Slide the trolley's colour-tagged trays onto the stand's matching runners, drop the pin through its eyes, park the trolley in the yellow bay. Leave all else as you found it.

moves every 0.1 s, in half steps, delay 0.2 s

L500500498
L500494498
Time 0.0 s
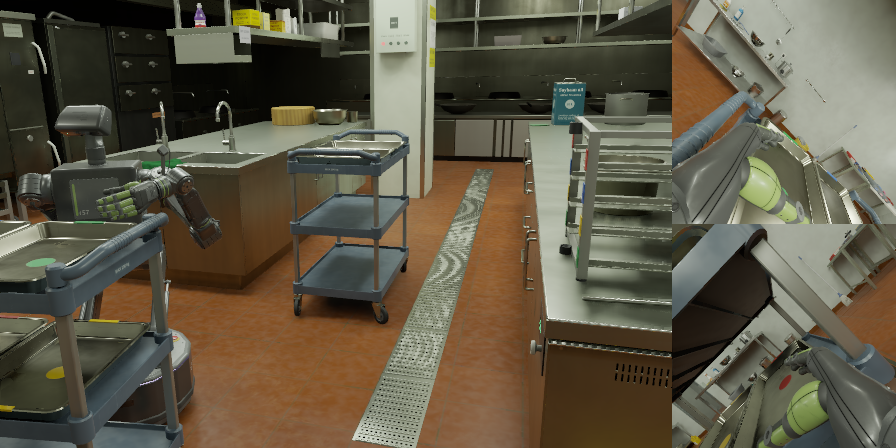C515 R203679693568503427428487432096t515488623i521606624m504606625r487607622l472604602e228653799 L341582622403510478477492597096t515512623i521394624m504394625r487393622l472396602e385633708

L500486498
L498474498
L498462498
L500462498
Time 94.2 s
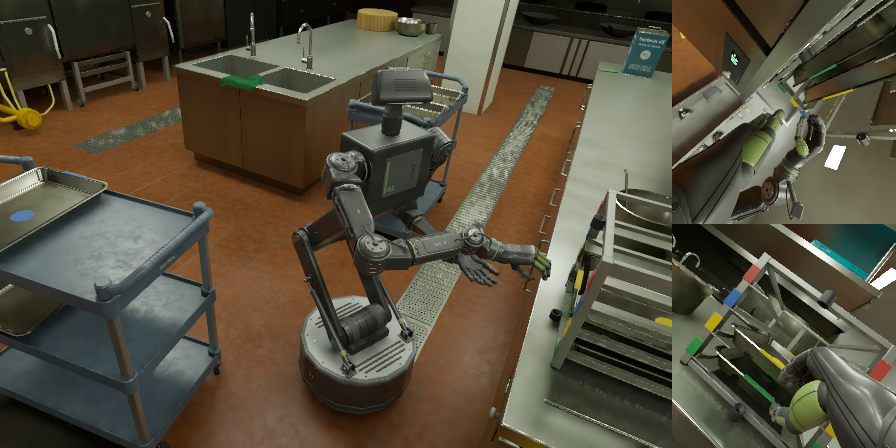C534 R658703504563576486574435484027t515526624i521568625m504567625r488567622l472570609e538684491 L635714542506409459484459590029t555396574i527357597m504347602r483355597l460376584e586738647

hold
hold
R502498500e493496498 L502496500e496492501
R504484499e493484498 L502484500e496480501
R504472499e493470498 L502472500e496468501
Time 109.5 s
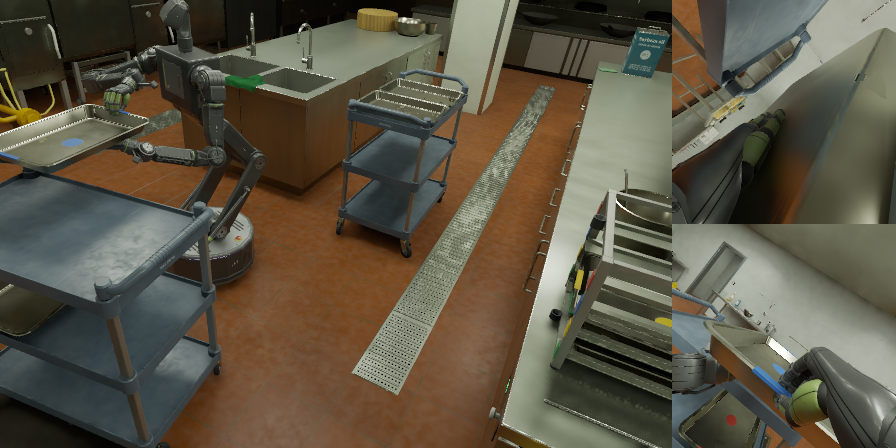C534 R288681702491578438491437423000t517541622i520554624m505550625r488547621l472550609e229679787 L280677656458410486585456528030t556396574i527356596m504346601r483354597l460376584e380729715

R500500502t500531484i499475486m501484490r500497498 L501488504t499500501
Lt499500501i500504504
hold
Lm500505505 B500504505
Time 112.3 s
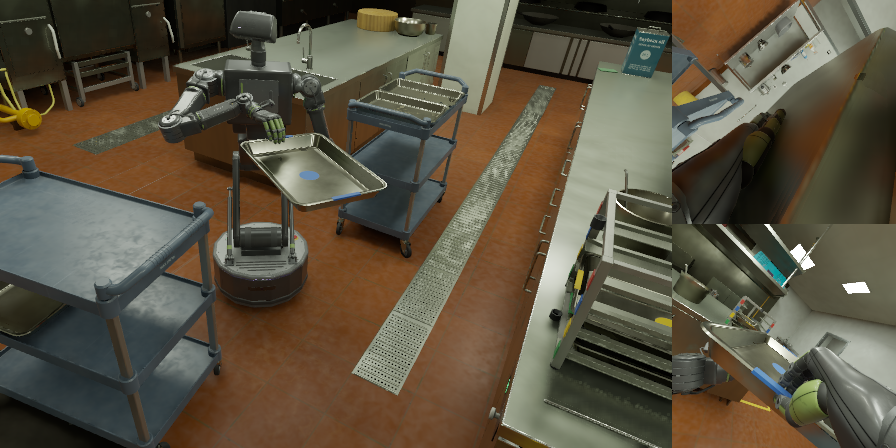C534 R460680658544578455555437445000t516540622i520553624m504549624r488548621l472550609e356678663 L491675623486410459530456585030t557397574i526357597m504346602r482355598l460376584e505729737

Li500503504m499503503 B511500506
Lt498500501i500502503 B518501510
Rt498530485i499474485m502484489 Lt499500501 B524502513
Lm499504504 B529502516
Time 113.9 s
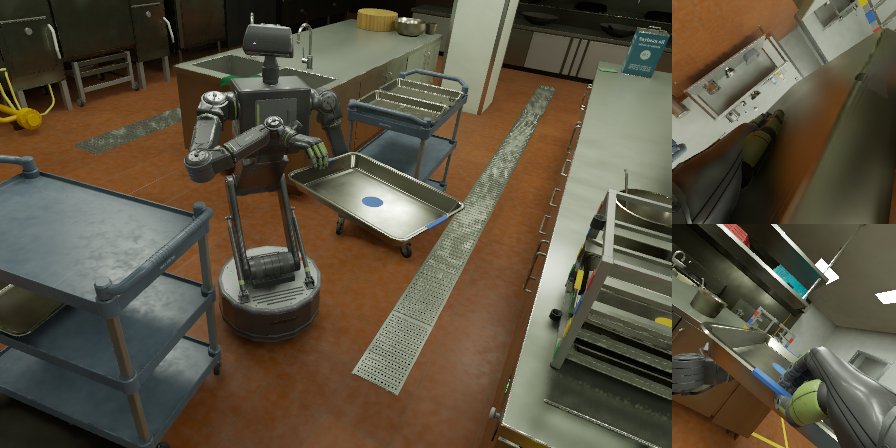C534 R504680608554578468567437460000t516540622i520553624m504549624r488548621l472550609e400678590 L543675582497410456507456590029t555396575i527357597m504347602r483355598l460376584e527729699

Lt502501500r500501502 B560504534
B559504533
Lr499501501 B557504532
B555504531
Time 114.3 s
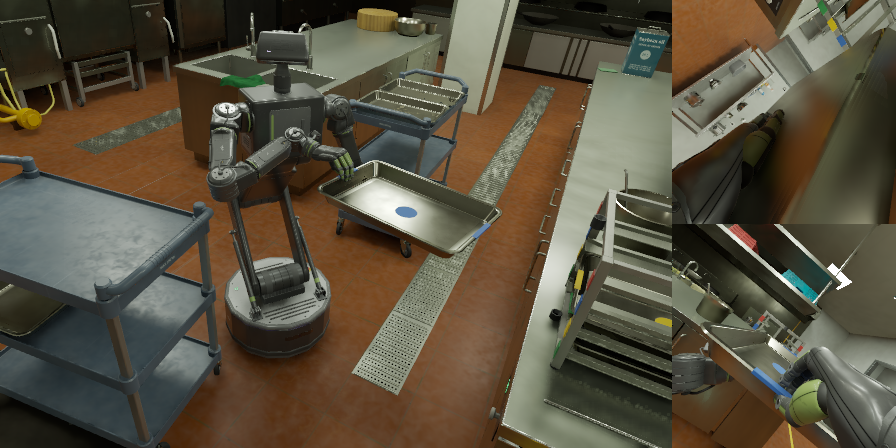C534 R525680591557578474571437468000t516540622i520553624m504549624r488548621l472550609e425678562 L567675569501410456498456590029t555396574i527357597m505347602r483355598l460376584e539729684

B551504528
Lr500501501 B548504526
B543503524
Li499503504 B539503522
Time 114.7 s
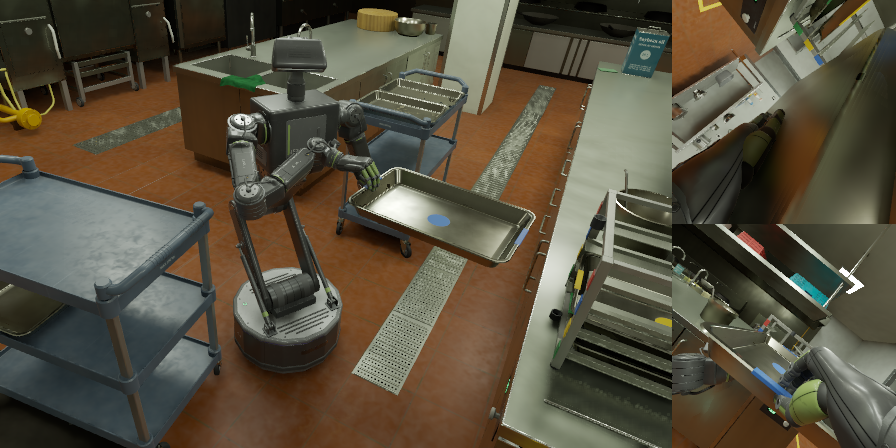C534 R544680579559578479573437473000t516540622i520553624m504549624r487548621l472550609e449678539 L587675561505410457490456589029t556396574i527357597m505347602r482355597l460376584e551729671

B534502520
Lr499502501 B529502516
Lm499505504 B523501513
Li499502503 B518501510
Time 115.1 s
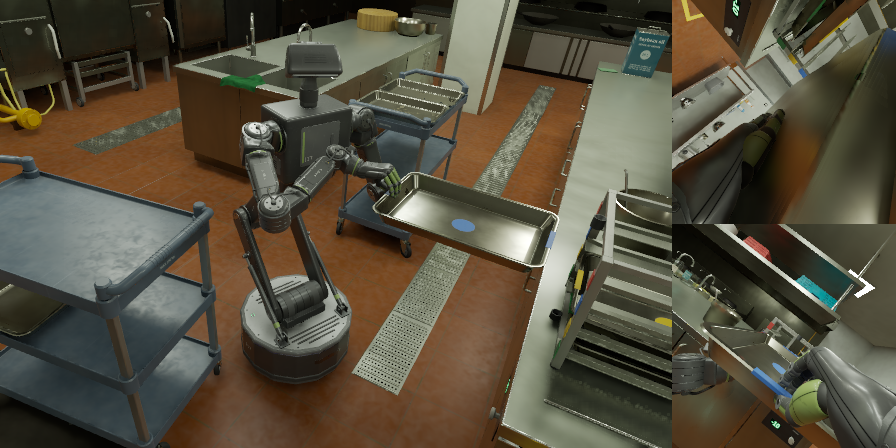C534 R561680570560578483575437479000t516540622i520553624m504549624r487548621l472550609e468678524 L606675555508410457483456588030t556396574i527356597m505347602r482355597l460376584e561729663

Lr500503503 B512501507
Li499503503m499506505
Li499506506r500502503
Li499505505m499505505r500502503
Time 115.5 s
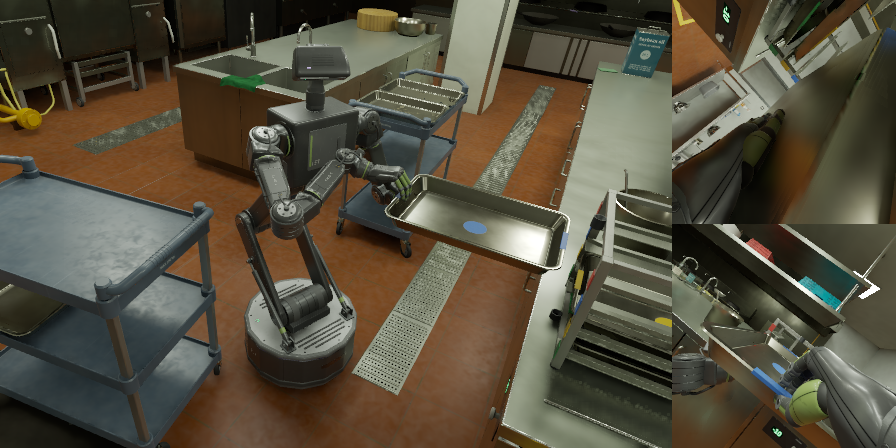C534 R567680567561578485576437481000t516540622i520553624m504549624r487548621l472550609e477678518 L612675553510410457481456588029t556396574i527356597m504347601r482356597l460376584e565729660

Li500502502m499503504
Lr500501501
Ri498473483 Lr500500501
Lm499505505r501500501
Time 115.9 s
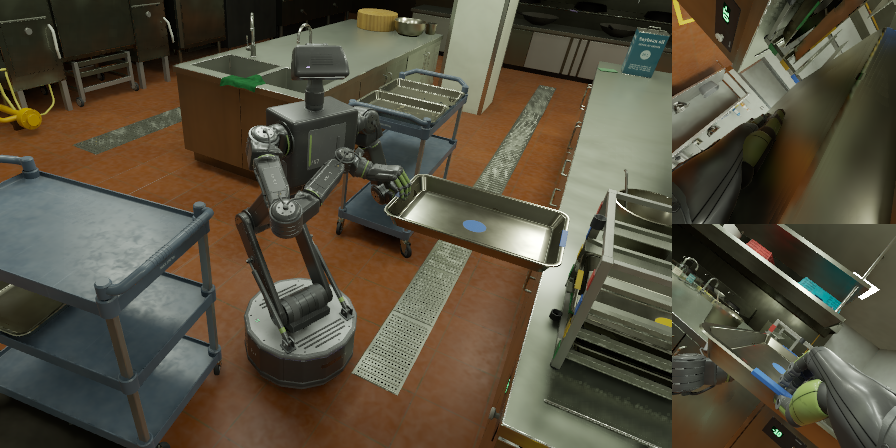C534 R567679567561578484576437481000t516540622i520553624m504549624r487548621l472550609e477678518 L612675554509410457481456588029t556396574i527357597m504348602r482356598l460376584e565729659

Lt500500501i499502502
Lm499505506
Lr500501501
R496496501500500500500 L496498501500500500500t501501500i500502502m500505506r500501500
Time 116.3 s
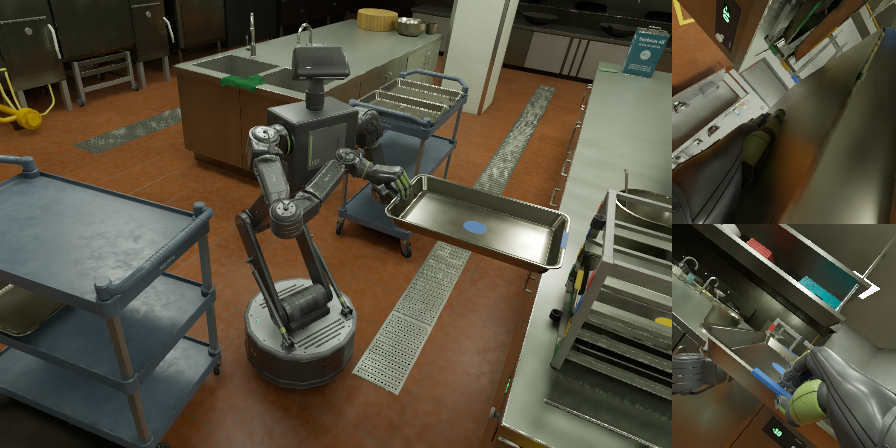C534 R567680567561578485576437481000t516540622i521553624m504549624r487548621l472550609e477678518 L612675553509410457481456588029t557396574i526357597m504348602r482355598l460376584e565729659

R497498497 L499498496t500501500m500503504r500501501
R500500492502500501500 L499494490r500500499
R502502483 L503490481498502499500t500500501
R506502474504502501500 L505494472t504502500m500502502r500499498
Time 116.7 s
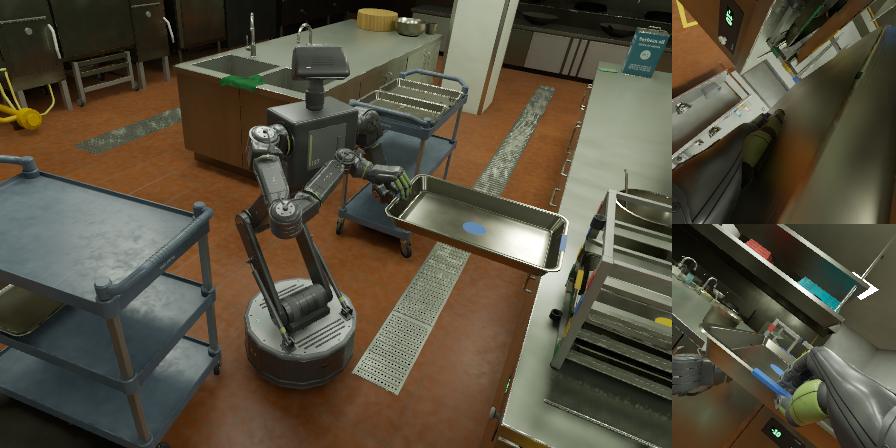C534 R567680566561578484575437481000t516540622i521553624m504549624r487548621l472550609e477678518 L612676553510411456481455587029t555396574i526357597m504347603r483356599l460376584e566728660

R514502474 L513494470t502501501r500499498
R523502478 L522492474t499500500m500502502r500499497
R525500483 L525490483498500499500t502501500r500499497
R518498491 L518490491t501501500r499499496
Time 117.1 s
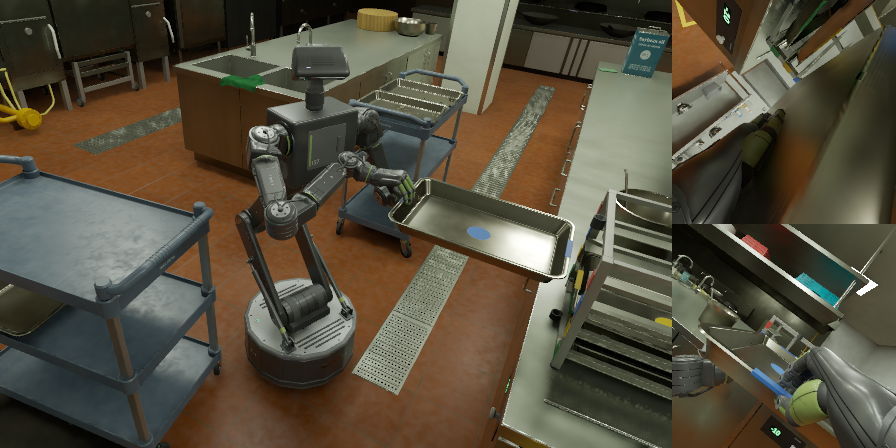C534 R570680561561578485575437479000t516540622i521552624m504549624r487548621l472550609e474678517 L615677547509411456482455587030t556397574i527357597m504347603r483356599l460376584e567728655

R510496498 L509490496r499498495
R500498500 Lt503501501r499498495
R496498501 Lt504502501i500502503r500499498
Lt501501501r500500501
